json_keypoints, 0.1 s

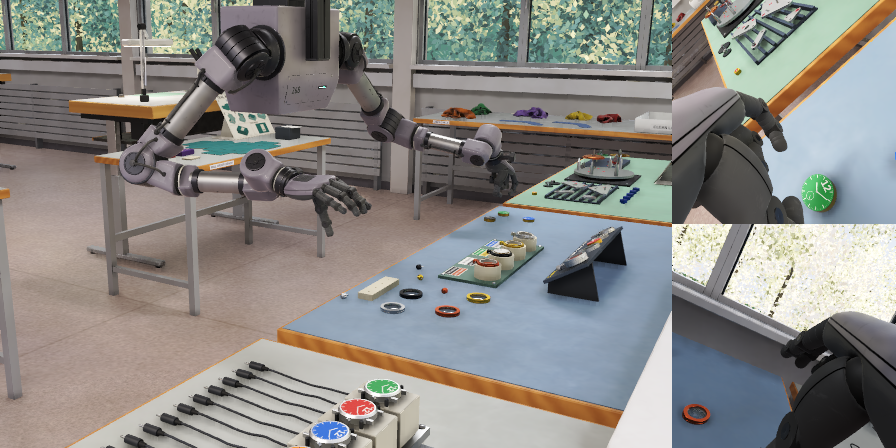R 362 -300 190, 61 13 -78, 79 -16 59, 96, tips 15 -12 123, 26 105 124, 5 106 125, -16 106 122, -40 102 103. L 378 686 60, 0 0 -100, -14 -99 0, 26, tips 16 -18 108, 23 -74 110, 5 -44 75, -11 -40 66, -27 -38 60. Base. Camera 1118 -1619 563, -49 83 -24, 86 51 1
{"right": {"points": [288.8, -316.0, 283.7, 315.6, -291.3, 155.5, 407.7, -309.4, 223.8], "thumb": [15.0, -12.1, 123.1], "index": [25.9, 105.4, 124.4], "middle": [5.0, 106.3, 125.3], "ring": [-16.1, 106.2, 121.7], "little": [-39.7, 102.0, 103.2]}, "left": {"points": [377.6, 686.0, 180.4, 374.3, 663.0, 60.4, 380.8, 708.5, 60.3], "thumb": [15.7, -18.0, 108.2], "index": [23.4, -74.4, 109.8], "middle": [5.0, -43.5, 74.6], "ring": [-11.3, -40.2, 66.4], "little": [-27.1, -37.7, 59.8]}, "base": [0.0, 0.0, 0.000]}

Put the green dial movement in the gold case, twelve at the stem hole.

{"right": {"points": [290.5, -315.9, 284.1, 317.5, -291.1, 155.9, 409.4, -309.3, 224.3], "thumb": [15.0, -12.0, 123.1]}, "left": {"points": [379.5, 686.3, 181.1, 376.2, 663.2, 61.2, 382.8, 709.0, 61.1], "thumb": [15.7, -18.4, 108.4], "index": [23.5, -74.2, 109.8], "middle": [5.0, -43.5, 75.0], "ring": [-11.4, -40.2, 65.8], "little": [-27.1, -37.7, 59.3]}, "base": [-13.6, -0.2, 0.000]}
